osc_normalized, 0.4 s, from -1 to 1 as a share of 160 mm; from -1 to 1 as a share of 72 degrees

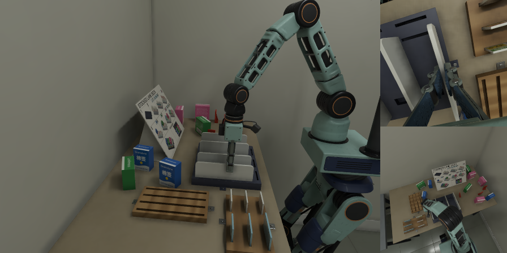R 422 156 70, 0 1 -100, 0 100 1, 7. Base. Camera 477 1084 570, 10 -93 -35, -99 -11 2

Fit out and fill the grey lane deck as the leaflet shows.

[-0.002, -0.002, -0.059, 0.000, 0.000, 0.000, 1.00, 0.000, 0.000, 0.000]
